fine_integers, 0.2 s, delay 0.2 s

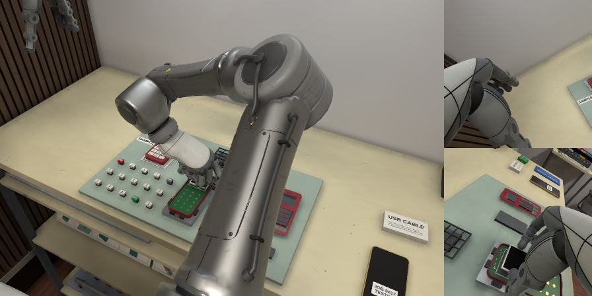R 555 -83 46, 14 -3 -99, -17 -98 1, 22, tips 15 24 122, 17 76 124, 7 48 70, -11 46 62. L 595 263 323, 0 0 -100, -100 0 0, 104, tips 9 10 133, 25 -112 135, 7 -113 135, -11 -113 131. Camera 25 -299 628, 73 23 -65, 32 -95 2
55537,-8323,4606,31016,-2715,2285,2181,1528,2387,12238,1731,7591,12429,693,4786,6972,-1066,4617,6199,59506,26309,32317,22207,-22201,-17,10370,877,991,13309,2491,-11246,13485,652,-11256,13531,-1134,-11317,13131

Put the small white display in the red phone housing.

55873,-7831,4235,31036,-2702,2338,647,1625,2968,12134,1808,7014,12267,695,4794,6974,-1066,4625,6201,59490,26321,32319,22205,-22202,-24,10370,877,991,13309,2491,-11246,13485,652,-11256,13531,-1134,-11317,13131
